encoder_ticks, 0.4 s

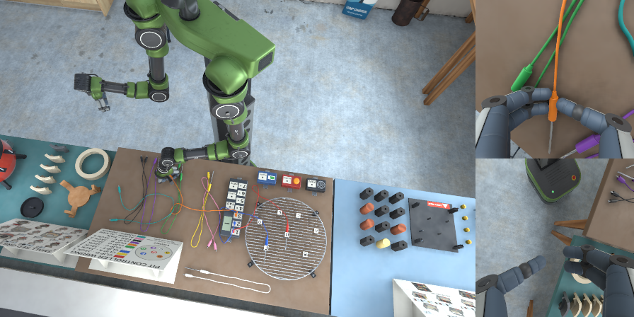R joints 36 3 110 -30 -112 -112, 366 -454 1016, 1 25 -97, 46 86 23, 23, tips 0 -20 130, 12 20 131, -12 19 130. L joints -38 -12 98 -16 -58 -147, 348 33 848, -16 2 -99, 97 -18 -16, 7, tips 0 11 126, 12 -13 131, -12 -14 131. Torso joints 778. Base. Camera 471 705 2389, -27 -30 -91, -74 68 0
2456,2085,3302,1710,776,772,23,0,-20,130,12,20,131,-12,19,130,1619,1907,3159,1867,1388,371,7,0,11,126,12,-13,131,-12,-14,131,778,0,0,2048

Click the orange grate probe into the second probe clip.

2455,2085,3302,1709,775,772,23,0,-20,130,12,20,130,-12,19,130,1619,1906,3146,1869,1392,372,0,0,3,122,12,-4,125,-12,-4,125,778,0,0,2048
